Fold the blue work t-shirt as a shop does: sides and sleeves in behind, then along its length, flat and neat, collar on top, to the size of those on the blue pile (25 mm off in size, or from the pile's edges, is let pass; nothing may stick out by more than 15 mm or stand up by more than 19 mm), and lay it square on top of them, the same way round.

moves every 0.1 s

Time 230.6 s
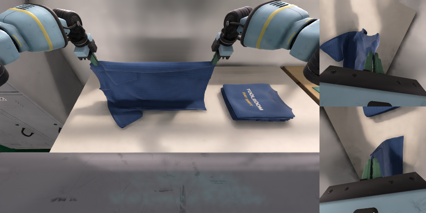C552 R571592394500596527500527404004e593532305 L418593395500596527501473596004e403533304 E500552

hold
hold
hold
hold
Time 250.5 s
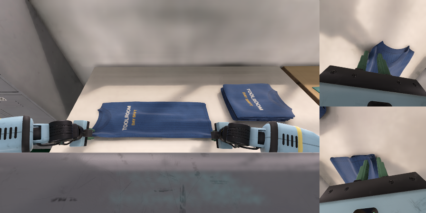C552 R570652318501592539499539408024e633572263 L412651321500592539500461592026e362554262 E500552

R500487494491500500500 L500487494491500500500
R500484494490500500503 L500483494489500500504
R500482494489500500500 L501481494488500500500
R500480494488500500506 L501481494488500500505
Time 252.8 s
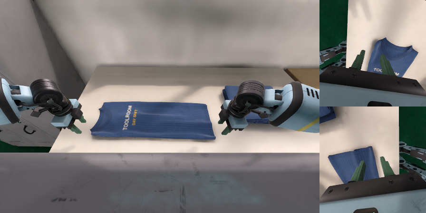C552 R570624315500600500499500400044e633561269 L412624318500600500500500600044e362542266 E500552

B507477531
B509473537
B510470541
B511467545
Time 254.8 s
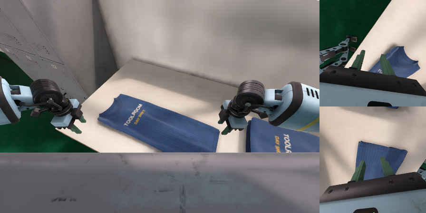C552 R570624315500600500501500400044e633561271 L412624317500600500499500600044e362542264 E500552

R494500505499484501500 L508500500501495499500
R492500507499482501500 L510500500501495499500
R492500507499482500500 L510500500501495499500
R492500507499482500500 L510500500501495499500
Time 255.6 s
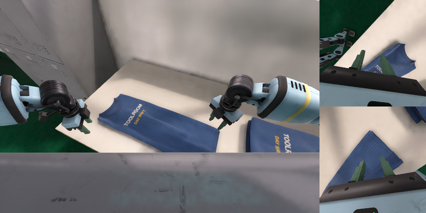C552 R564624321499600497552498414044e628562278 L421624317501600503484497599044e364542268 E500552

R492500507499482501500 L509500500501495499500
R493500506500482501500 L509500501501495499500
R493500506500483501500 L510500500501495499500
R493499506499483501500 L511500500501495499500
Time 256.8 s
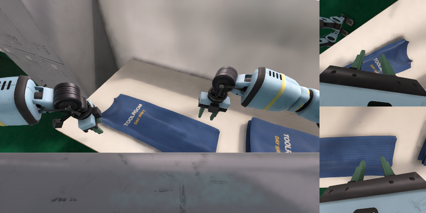C552 R554624329496600493598502478044e619562288 L434624317504600509462494592044e368543275 E500552

R492500506500483502500 L510500500501495499500e505497507
R493500507499483501500 L509500500501495499500
R493500507500483502500 L510499500501495499500
R493500506500483502500 L510500500501495499500
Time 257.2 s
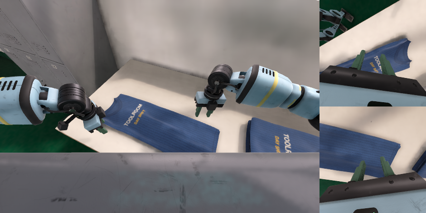C552 R551624332496600492600505504044e615562290 L438624317505599510455493589044e370543277 E500552

R492499506500482502500 L510500500501495499500
R492499507500482502500 L510500500501495499500
R493500507500483502500 L509500500501495499500
R493500507500483502500 L509500500501495499500
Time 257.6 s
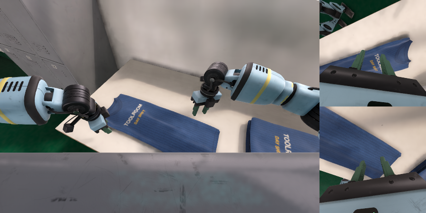C552 R548624335495599490595508530044e612563293 L442624317506599512448493585044e372544280 E500552

R493500506500483502500 L510500499501495499500
R492500506500483502500 L510500500501495499500
R493500507500483502500 L510500500501495499500
R493499507500482503500 L510500500501495499500
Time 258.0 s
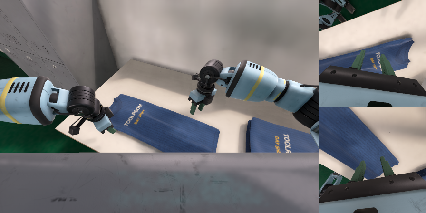C552 R544623338495599489584510554044e608563296 L447624317506599514442492581044e374544283 E500552

R493499506500482503500 L510500500501495499500
R493500506500483502500 L510500500501495498500
R492500507500483502500 L510500500500495498500
R492500507501483503500 L510500500500495499500
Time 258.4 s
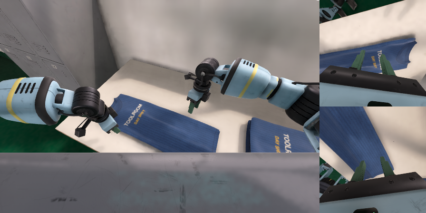C552 R541623341494599487566513574044e604563298 L451624317507599515435493576044e377545285 E500552

R492499507501483503500 L509500500501495499500
R493499506500483503500 L510500499501495498500
R493500506500482503500 L510500500501495498500
R493500507501482503500 L510500500501495499500
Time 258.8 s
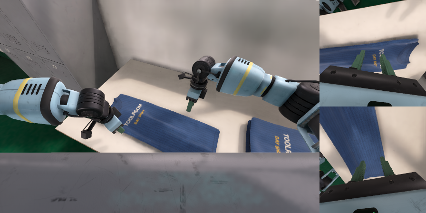C552 R538623344493599486544516589044e600562300 L455624317508598517430493571044e379547288 E500552

R493500507501483503500 L510500500501495499500
R492500506500483503500 L510500500501495499500
R492500506500483503500 L509500500501495498500e506499506
R493500507501483503500e490496505 L510500500500496498500e506499506
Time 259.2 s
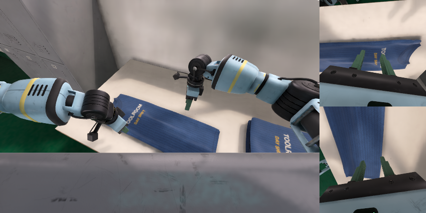C552 R535623346492598484519517597044e596562302 L460624317509598519424494565044e382547290 E500552

R493500507501483503500 L510500500500496499500
R493499507501483503500 L510499500501495499500
R493501506500483503500 L510500500501495498500
R493500506500483503500 L509500500501495498500
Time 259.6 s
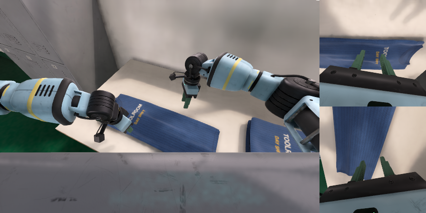C552 R532623349492598483492516598044e591562305 L464624317510597521420495560044e385548293 E500552

R492499506501483503500 L509500500501495498500
R492499507501483504500 L510500500501495498500
R492499507501483504500 L510500500500495498500
R493500507501483503500 L510500500500495499500
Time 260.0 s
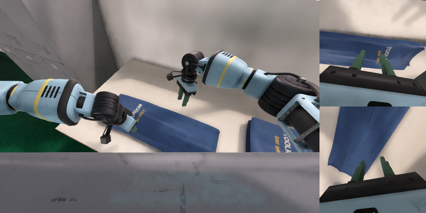C552 R528623352491598482466514593044e587561306 L468624317511597522415497553044e387550295 E500552

R492501506500483503500 L511501500501495499500
R489505504499483504500 L513505501502496498500
R484510501499483505500 L515509503502498498500
R482513500499483506500 L517512503502498498500
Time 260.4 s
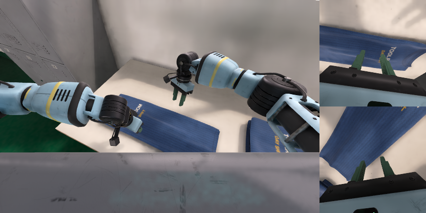C552 R523626354490597478443512581044e580562308 L474627318512596525413498549044e392553297 E500552

R482512501498483506500 L518512503502498498500e516509509
R482512501498483506500 L517511504502498498500
R482512500499483506500 L517511504502498498500
R482512500499483506500 L517511503503498498500
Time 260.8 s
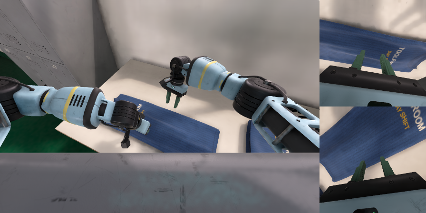C552 R516630354487596473425508566044e570565308 L481631318514595528411499546044e399557300 E500552

R482512500499484507500 L517511503503498498500
R482512501499484507500 L517512503502497498500
R483512501499485507500 L517512504502498498500
R487514496499490504500 L512513505502499499500
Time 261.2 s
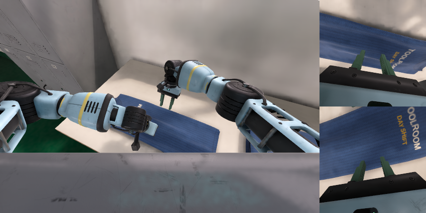C552 R508636354484593468411501546044e557567307 L489636320515594532410500543044e405563302 E500552

R492515493 L506514506
R494515492 L505514507e507505501
R495515492 L505514507e507504501
R495516491 L504514507
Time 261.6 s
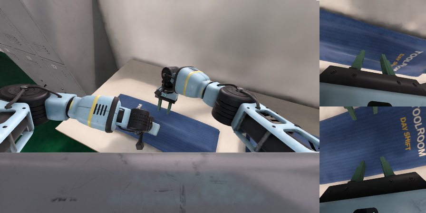C552 R505643350485593467410500543044e554571306 L491643323515593533410500543044e409566303 E500552

R494515492 L504514506
R496509495 L502508504
R499502499500500501500 L501503501
R500500500
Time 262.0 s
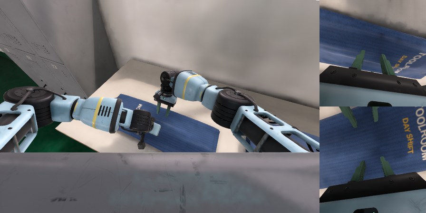C552 R504646348484593467410500543044e554573305 L492646325515593533410500543044e411568303 E500552

L500500500
hold
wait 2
R500499500 L500499500
hold
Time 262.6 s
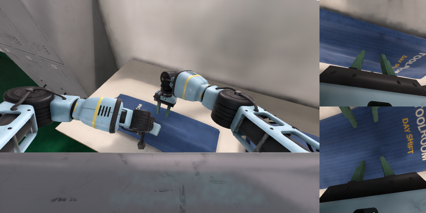C552 R503646348484593467410500543044e554573305 L492646325516593533410500543044e411568303 E500552

hold
hold
R499507499 L500507499
R498513498499500499500 L500513499501500499500
R498516497 L500516499
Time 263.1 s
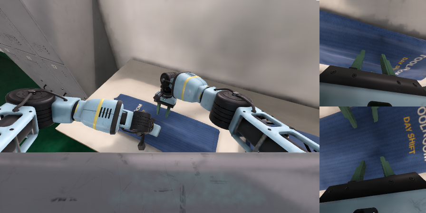C552 R503649348484593467410500543044e551574305 L492649324516593533410500543044e411570302 E500552

R498513498 L499514500
R499510499 L500511500
R500507500 L500507500
R500505500 L500505500
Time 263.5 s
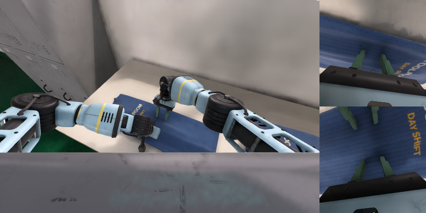C552 R503653347485593466410501543044e547576303 L492653325516593533410500543044e411573301 E500552

R500505500 L500505500
R500503500
hold
hold
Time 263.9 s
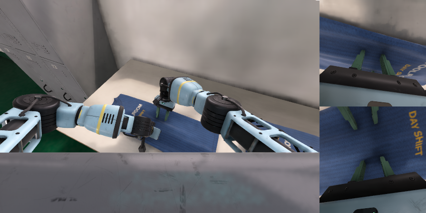C552 R503655347485593466410501543044e546576303 L492655325516593533410500543044e411574301 E500552

hold
R500501500
R499502499 L500502501
R499503499 L500503501
R499504499 L501503501
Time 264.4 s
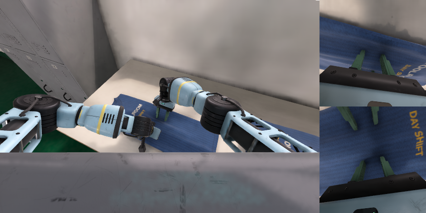C552 R502655347485593466410501543044e545576303 L492655325516593534410500543044e412574301 E500552

R500504499 L500504501
hold
R500503499500500500494 L500503500500500500492
hold
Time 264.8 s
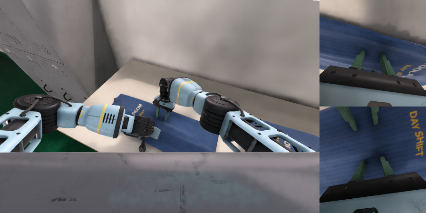C552 R502655347485593467410500543044e545576303 L492655325516593534410500543044e412574301 E500552

R500503500500500500490
L500504501499500500503
R501503500500500500505 L499503501499500500497
L499503500
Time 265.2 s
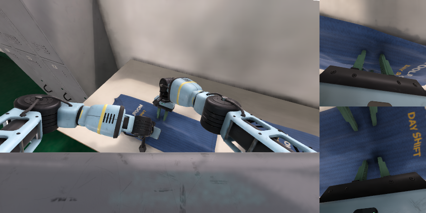C552 R502655347484593467410500543030e546577303 L493655325517593533410500543040e412574302 E500552

hold
L500504500
R501502500500500499493 L500504500500500500494
hold
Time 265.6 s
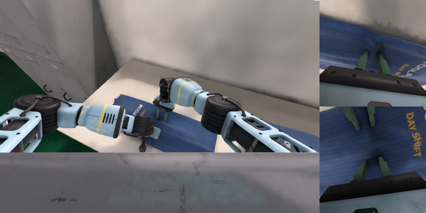C552 R502655347485593467410500543035e546577303 L493655325517593534410500543029e412574301 E500552

R500503500500500500500
R500503500500500500504 L499503500
R501503500500500500509
L500504500
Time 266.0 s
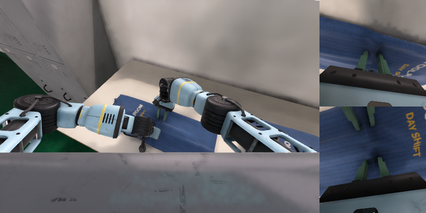C552 R502655347484593467410500543030e546577303 L492655325517593534410500543029e412574301 E500552

R501503500500500500494 L500504500499500500496
hold
hold
hold
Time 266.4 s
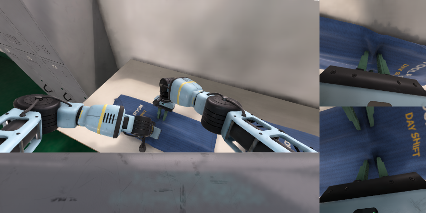C552 R502655347484593467410500543025e546577303 L493655325517593533410501543025e412574301 E500552

R500504499500500500495 L499504500500500501494
hold
R501503500 L500504500
hold
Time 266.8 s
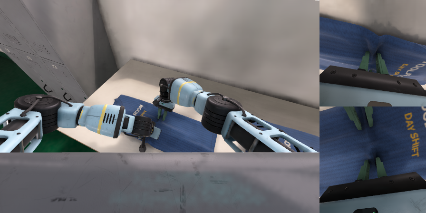C552 R502655347484593467410500543020e546577303 L492655325516593534410500543020e412574301 E500552

R500503500500500500495 L500504500499500500495
hold
hold
L499504500500500500500
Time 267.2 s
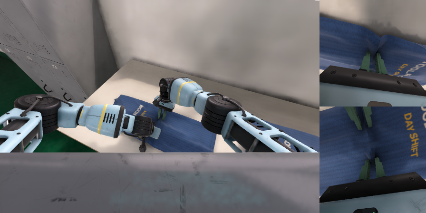C552 R502655347484593467410500543016e546577303 L493655325516593533410500543016e412574301 E500552

R501504500500500500495 L499504500500500500495
hold
hold
R501503500
R500500501 L500500501500500500500
